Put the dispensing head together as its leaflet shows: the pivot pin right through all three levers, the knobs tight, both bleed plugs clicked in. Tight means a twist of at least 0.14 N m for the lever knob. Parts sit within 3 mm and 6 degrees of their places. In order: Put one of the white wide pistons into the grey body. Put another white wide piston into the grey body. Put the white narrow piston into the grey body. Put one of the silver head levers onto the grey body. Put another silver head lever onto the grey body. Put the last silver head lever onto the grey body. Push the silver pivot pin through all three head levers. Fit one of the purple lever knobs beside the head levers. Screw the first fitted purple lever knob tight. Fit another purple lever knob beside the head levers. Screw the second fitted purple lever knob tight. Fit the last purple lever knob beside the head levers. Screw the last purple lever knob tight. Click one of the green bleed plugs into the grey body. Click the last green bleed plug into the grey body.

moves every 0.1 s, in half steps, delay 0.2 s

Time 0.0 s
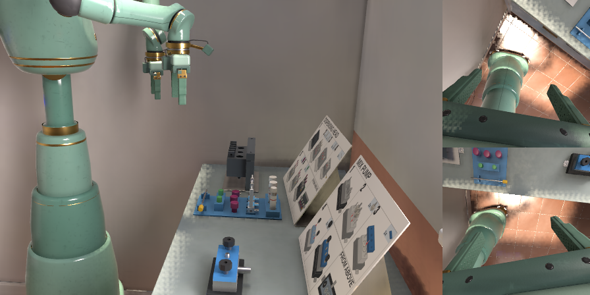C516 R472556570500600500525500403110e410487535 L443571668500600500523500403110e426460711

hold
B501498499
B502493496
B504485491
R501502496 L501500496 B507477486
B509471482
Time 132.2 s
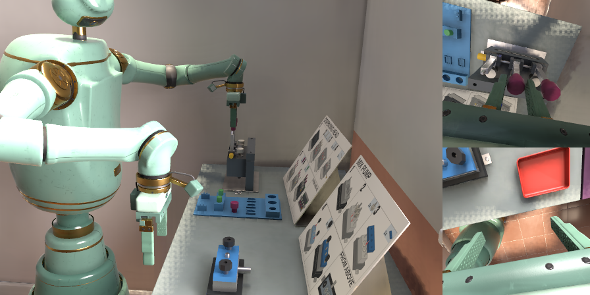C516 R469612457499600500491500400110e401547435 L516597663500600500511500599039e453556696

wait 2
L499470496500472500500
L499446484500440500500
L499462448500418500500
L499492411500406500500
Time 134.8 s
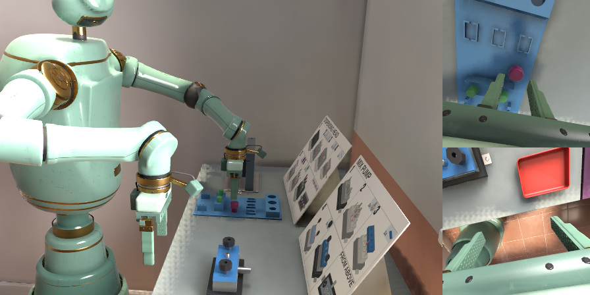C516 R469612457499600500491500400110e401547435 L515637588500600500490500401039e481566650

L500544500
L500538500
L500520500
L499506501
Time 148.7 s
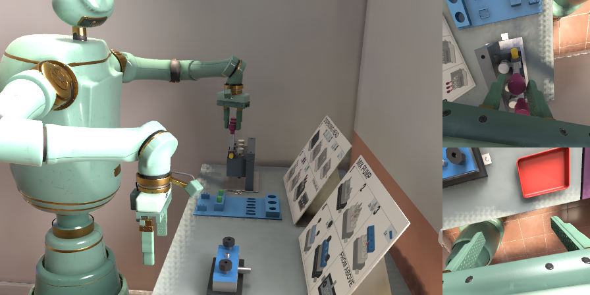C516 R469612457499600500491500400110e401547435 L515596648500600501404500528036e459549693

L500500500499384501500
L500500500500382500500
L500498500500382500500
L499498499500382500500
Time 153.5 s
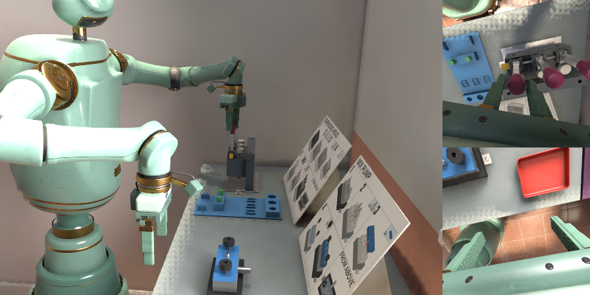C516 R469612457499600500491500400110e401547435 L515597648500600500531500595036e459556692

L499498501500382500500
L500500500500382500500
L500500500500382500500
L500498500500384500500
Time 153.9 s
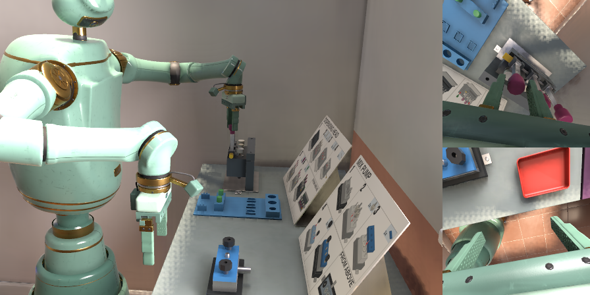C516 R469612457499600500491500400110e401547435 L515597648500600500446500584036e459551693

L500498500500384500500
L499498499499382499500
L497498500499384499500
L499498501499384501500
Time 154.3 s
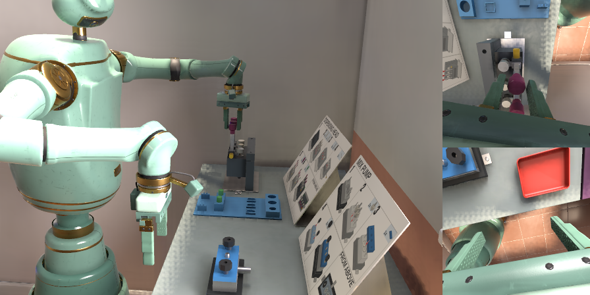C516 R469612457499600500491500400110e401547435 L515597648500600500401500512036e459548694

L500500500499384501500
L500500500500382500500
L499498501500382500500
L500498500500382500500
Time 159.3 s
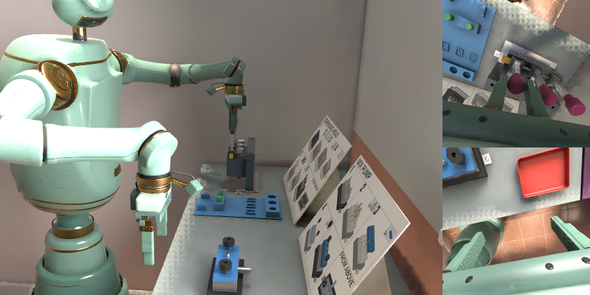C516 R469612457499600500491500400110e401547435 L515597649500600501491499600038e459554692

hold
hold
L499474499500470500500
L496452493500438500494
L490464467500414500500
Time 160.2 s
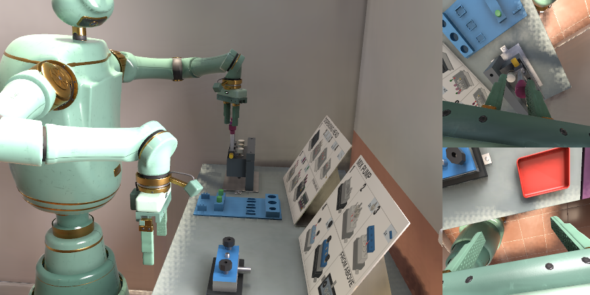C516 R469612457499600500491500400110e401547435 L512592637500600501423499564032e463547689

L482556433497390500500
L485566442497392500500
L488574448500392500500
L488580450500392500500
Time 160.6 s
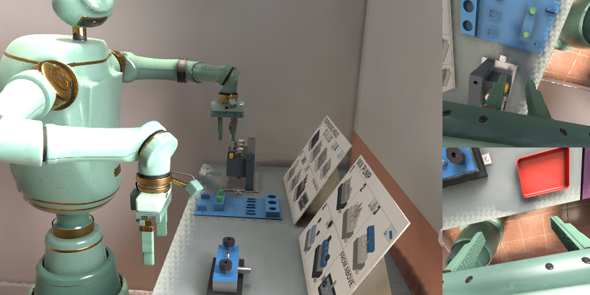C516 R469612457499600500491500400110e401547435 L509604623500600500401500488032e469549683

L488582453499390499500
L488582456499392499500
L488582459499394499500
L492572472500408500500
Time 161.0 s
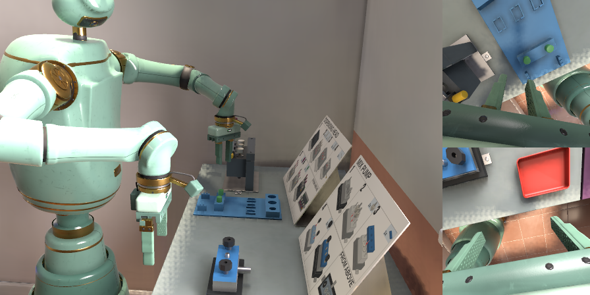C516 R469612457499600500491500400110e401547435 L506622613500600501441500420032e473556676

L496556484499430499500
L499532496499460499500
L499512501
hold
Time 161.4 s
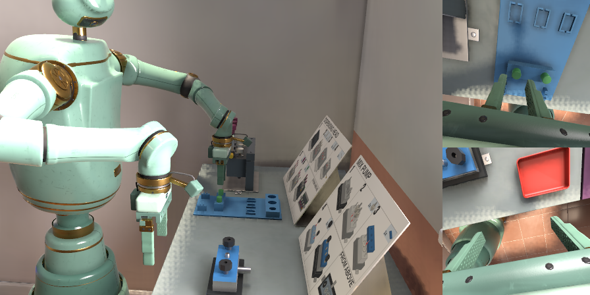C516 R469612457499600500491500400110e401547435 L505635608500600501489501401032e474561671

hold
L499516499
L499532499497502500500
L499538499
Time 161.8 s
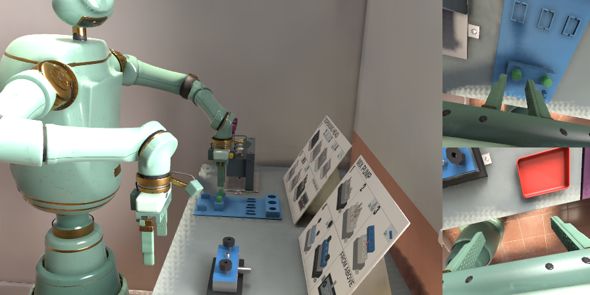C516 R469612457499600500491500400110e401547435 L505636608500600500490500401032e474562671

L499532501
L499520501
hold
hold
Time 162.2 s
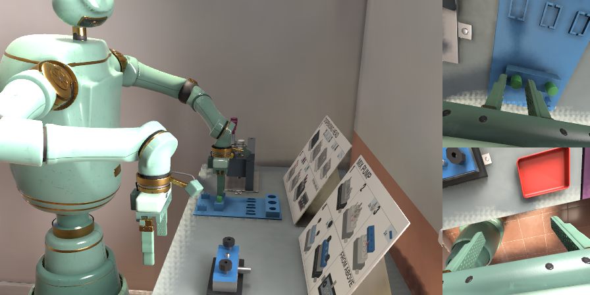C516 R469612457499600500491500400110e401547435 L505643608500600499489499401032e473566670

hold
L500498500500500500468
hold
hold
hold
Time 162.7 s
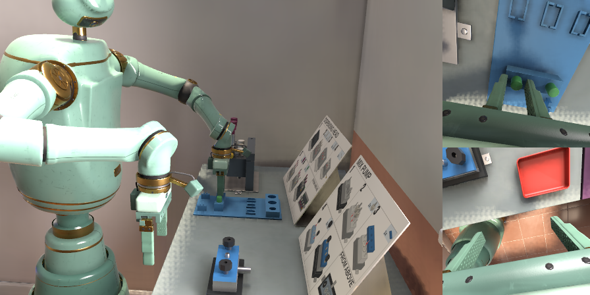C516 R469612457499600500491500400110e401547435 L505643608500600499489499401016e473566670

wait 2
L500470500
L501440501
L514420511
L531414523
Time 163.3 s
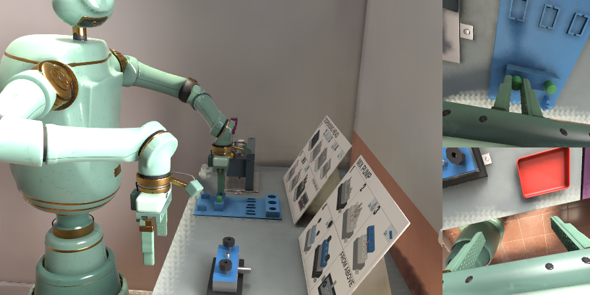C516 R469612457499600500491500400110e401547435 L505637609500600499489499401016e474563672

L549418536
L562422546
L568424549
L567426551
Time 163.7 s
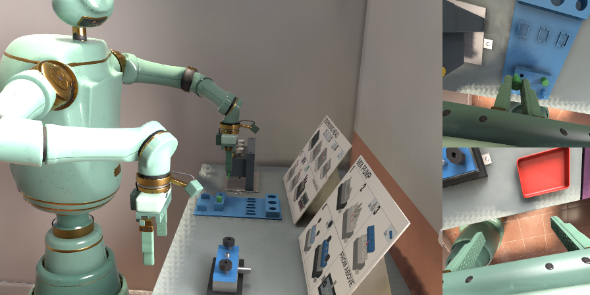C516 R469612457499600500491500400110e401547435 L515619616500600499489499401016e474553675

L562432560
L556440571501500499500
L542458588
L527476602
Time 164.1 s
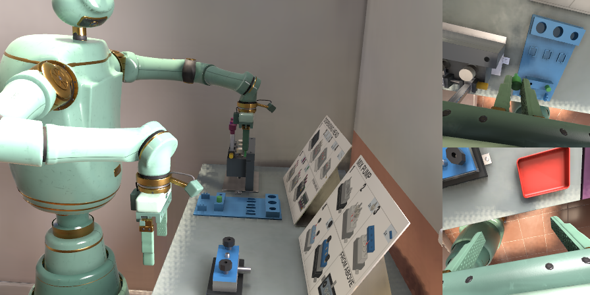C516 R469612457499600500491500400110e401547435 L529605628499600499489499401016e474546677

L516492610
L512498612
L509500612
L509500612
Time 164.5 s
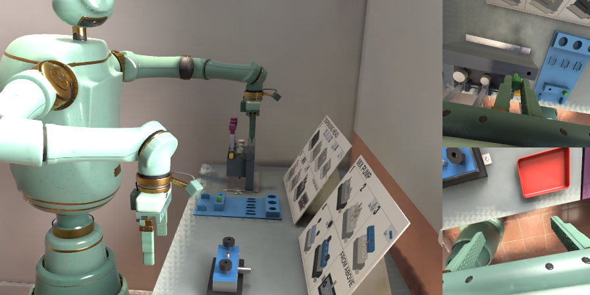C516 R469612457499600500491500400110e401547435 L534602651500600499489499401016e469545684

L509500612
L508502608
L505510588
L502518562504500499500
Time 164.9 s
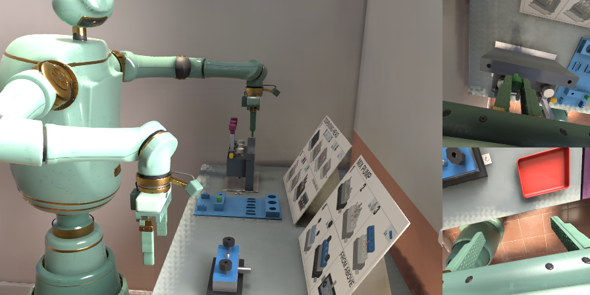C516 R469612457499600500491500400110e401547434 L536602675500600499489499401016e465546688

L501512533
hold
hold
L499500499
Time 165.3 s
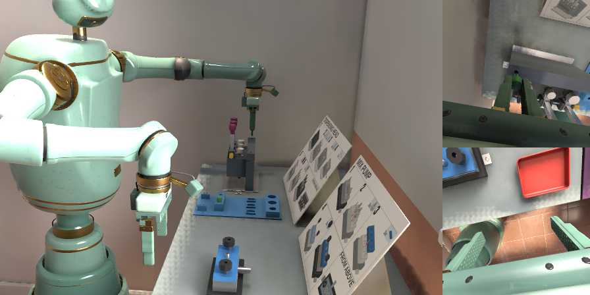C516 R469612457499600500491500400110e401547434 L536604684500600501489501401016e464547689

hold
hold
L500508500499500501500
L500518500
L499520499497500500500
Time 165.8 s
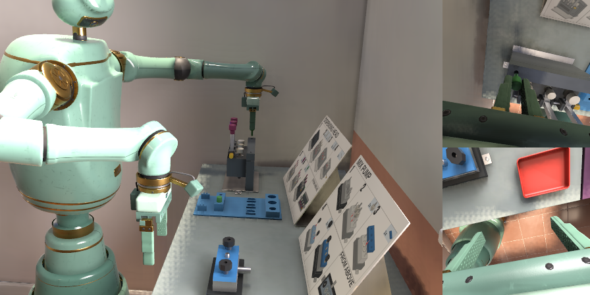C516 R469612457499600500491500400110e401547435 L536605684500600500489500401016e464547689

L499518499
L499522501
L499524501
L500522500
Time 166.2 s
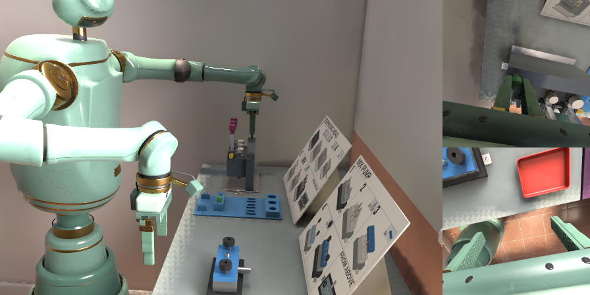C516 R469612457499600500491500400110e401547435 L536610684500600499489499401016e464549688

L500518500
L500516500
L500516500
hold
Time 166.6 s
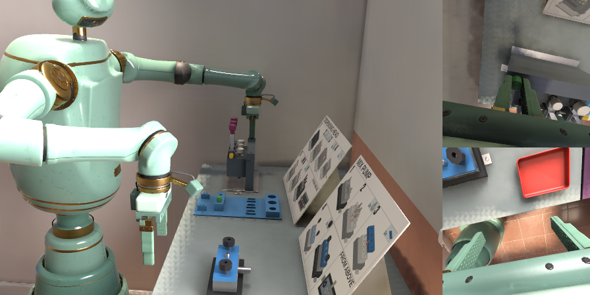C516 R469612457500600500491500400110e401547435 L536613684500600499489499401016e464551688

L500514500
hold
hold
L500504500
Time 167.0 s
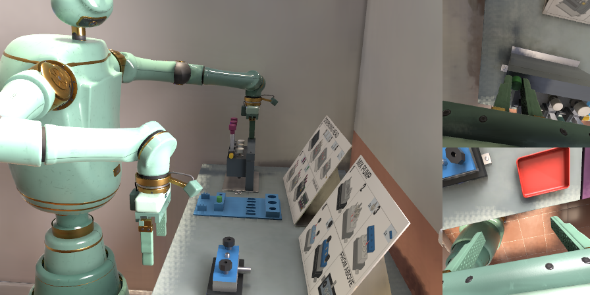C516 R469612457500600500491500400110e401547435 L536613684500600499489499401016e464551688

L500496500
L500494500
hold
hold
L499498499
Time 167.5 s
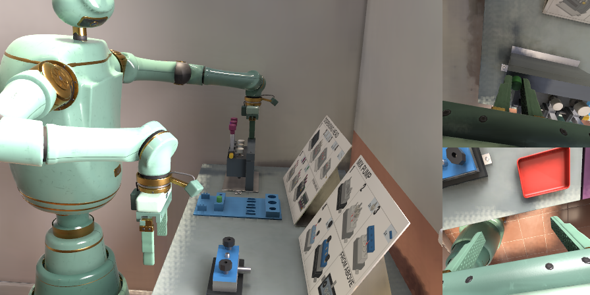C516 R469612457499600500491500400110e401547434 L536613684500600499489499401016e464551688

hold
hold
hold
L499498499500500500516
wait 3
L499500501
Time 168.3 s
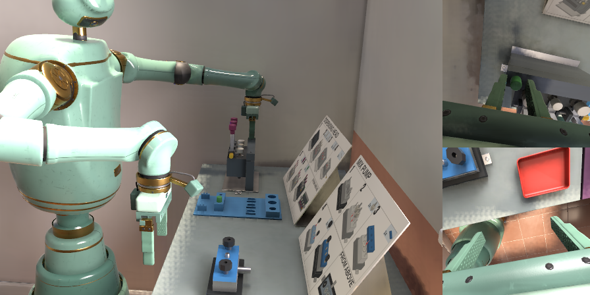C516 R469612457499600500491500400110e401547435 L536613683500600500489499401032e464551688

hold
hold
L499470496
L497444483
L491456448
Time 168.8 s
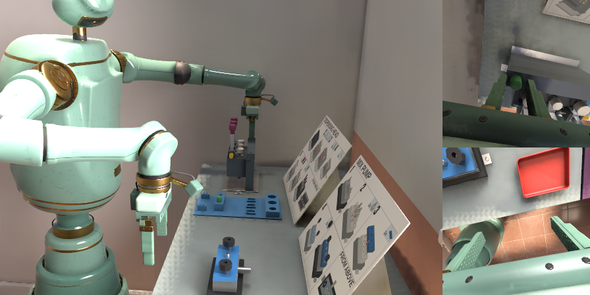C516 R469612457499600500491500400110e401547434 L536613683499600499489499401032e464550688

L484486412
L481504392
L481508390
L481508390
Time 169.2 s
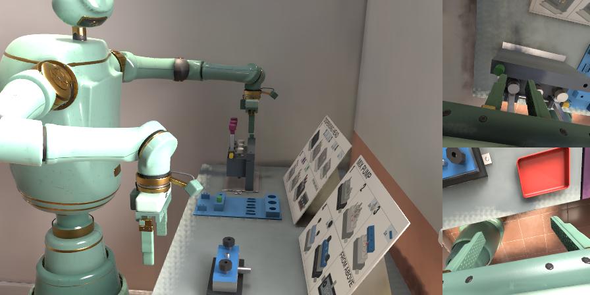C516 R469612457499600500491500400110e401547435 L534606670500600500489500401032e464548689

L482508391
L481508390499498501500
L478510390
L474518394
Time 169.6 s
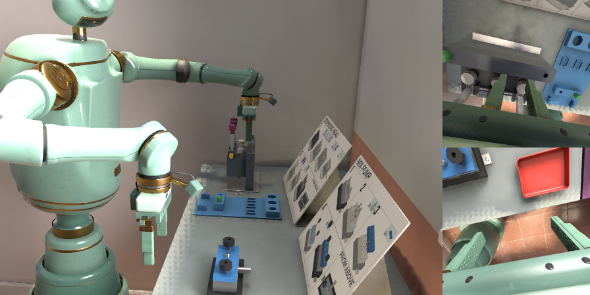C516 R469612457499600500491500400110e401547435 L530608646500600500489500401032e469549683

L468526399
L461536406
L455546409500500500500
L451554416
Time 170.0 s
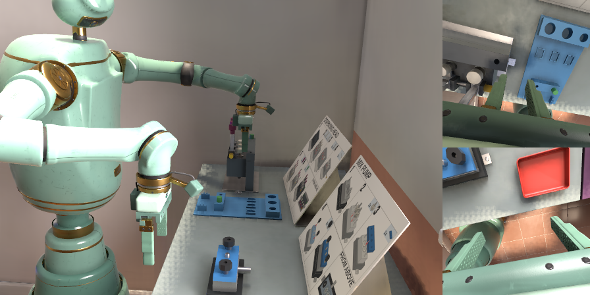C516 R469612457499600500491500400110e401547435 L523612624500600500490500401032e474552675

L448558425
L445560427
L445558427
L452550437
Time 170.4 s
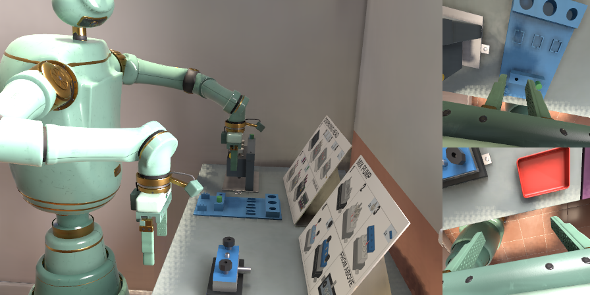C516 R469612457499600500491500400110e401547435 L512624606500600500490500401032e478559667

L462540450
L480522474
L493506493
hold
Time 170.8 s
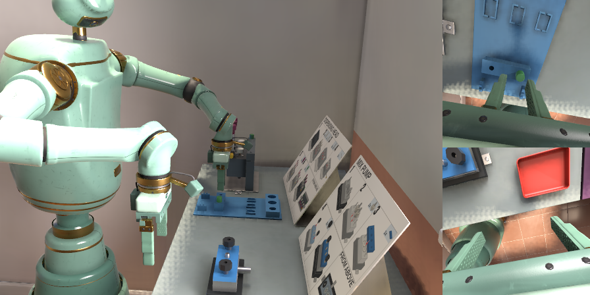C516 R469612457499600500491500400110e401547435 L503634594500600500490500401032e479565660

hold
L500516500
L500534500
L500538500
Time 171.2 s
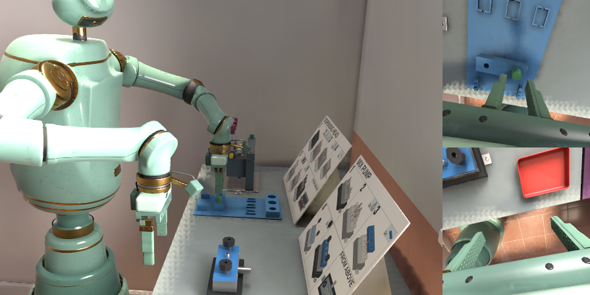C516 R469612457499600500491500400110e401547435 L503635594500600500490500401032e479565660

L500532500
L500518500
hold
hold
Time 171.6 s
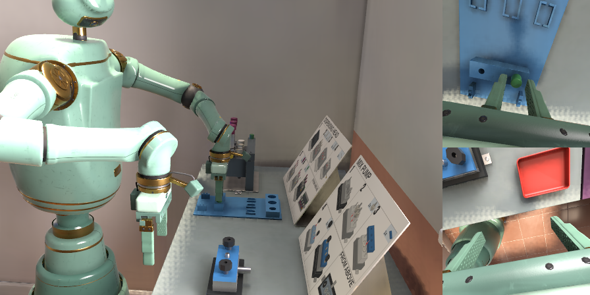C516 R469612457499600500491500400110e401547435 L503643593500600500490500401032e478569659

hold
L499498501500500500468
hold
hold
L500500500
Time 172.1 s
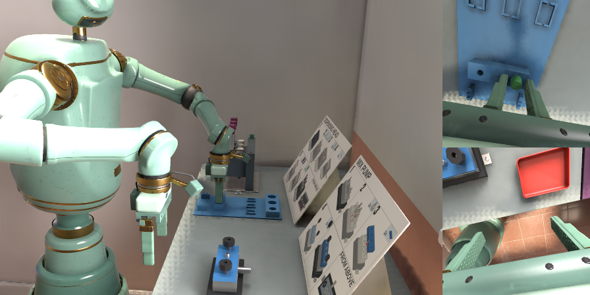C516 R469612457499600500491500400110e401547435 L503643594500600500490500401016e478569659

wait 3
L500470500
L503438503
L514422520
L528420537
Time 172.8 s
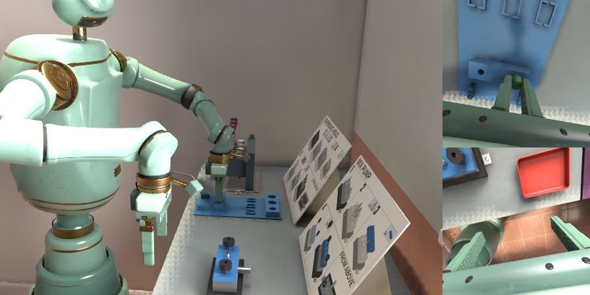C516 R469612457499600500491500400110e401547435 L503639594500600500490500401016e478566660

L545426557
L556434568
L560438573
L559438574
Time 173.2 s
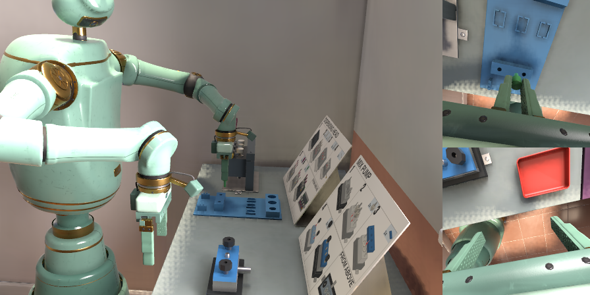C516 R469612457499600500491500400110e401547435 L511622603500600500490500401016e478556668

L559438574
L557438575
L552446581
L540462587
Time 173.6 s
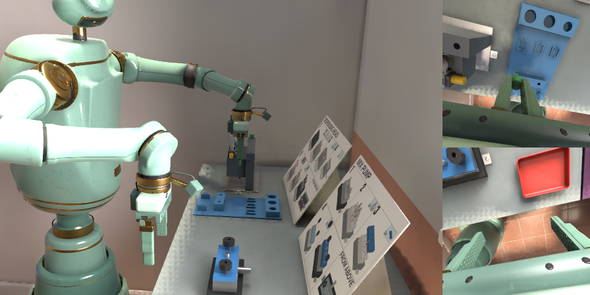C516 R469612457499600500491500400110e401547434 L524609618499600499490499401016e476549674

L523488578
L508510559
L501512533
L500504511
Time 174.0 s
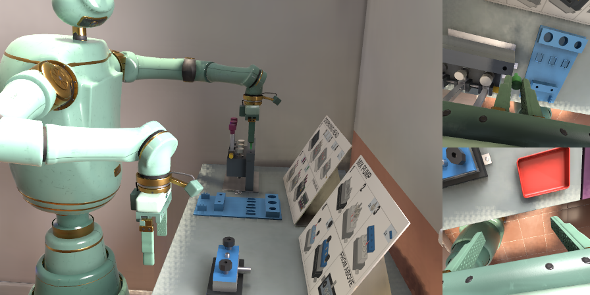C516 R469612457499600500491500400110e401547435 L532604635499600500490499401016e473547679

hold
L499500499
hold
hold
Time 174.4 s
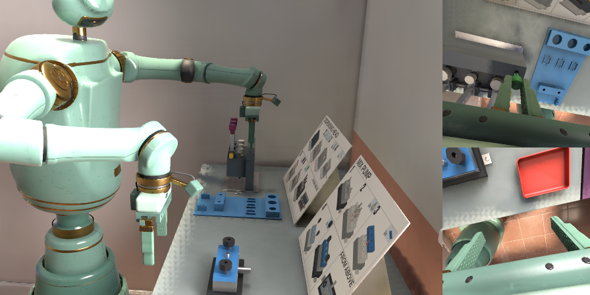C516 R469612457499600500491500400110e401547434 L532605638500600500490500401016e472548679

L499508499
L497516500
L499520501
L500518503
L500520500
